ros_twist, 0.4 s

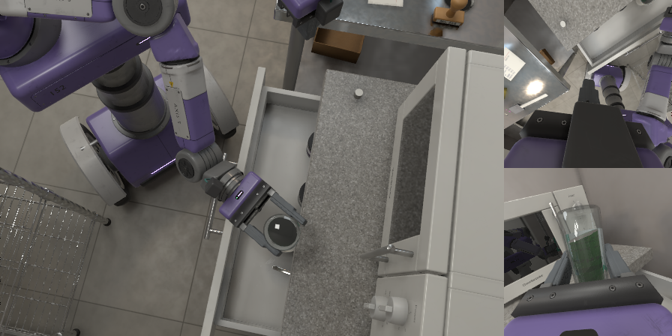R 631 91 231, 96 24 16, 27 -95 -18, 60. L 377 295 371, 0 0 -100, 0 -100 0, 0. Camera 675 -11 1040, -22 14 -97, 56 83 0

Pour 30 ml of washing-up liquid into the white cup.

right_twist: {linear: {x: 0.003, y: -0.006, z: 0.031}, angular: {x: 0.03, y: 0.01, z: 0.00}}
right_gripper: {position: 0.050}
left_twist: {linear: {x: 0.000, y: 0.000, z: 0.000}, angular: {x: 0.00, y: 0.00, z: 0.00}}
left_gripper: {position: 0.000}
